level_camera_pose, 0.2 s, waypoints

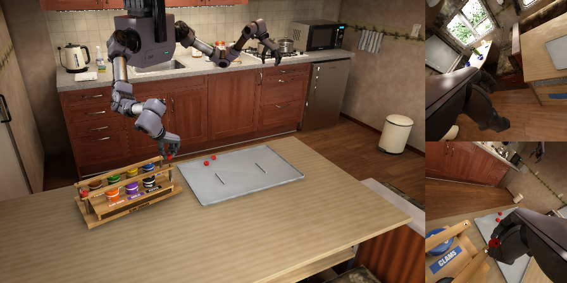R -183 674 1115, 1 100 0, 58 0 81, 17, tips 14 31 124, 22 62 125, 5 63 125, -12 42 56, -28 40 51. L 345 459 1831, 0 100 0, -82 0 57, 66, tips 15 -6 125, 24 -88 125, 5 -87 126, -11 -40 66, -27 -38 59. Base. Camera 1673, 0 48 88, 100 -1 0
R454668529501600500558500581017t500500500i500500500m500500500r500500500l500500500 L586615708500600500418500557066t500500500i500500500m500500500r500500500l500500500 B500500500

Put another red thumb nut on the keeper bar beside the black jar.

R454671528501600500558500581002t503530487i499485495m500485493 Li500499500m500500499r500500499
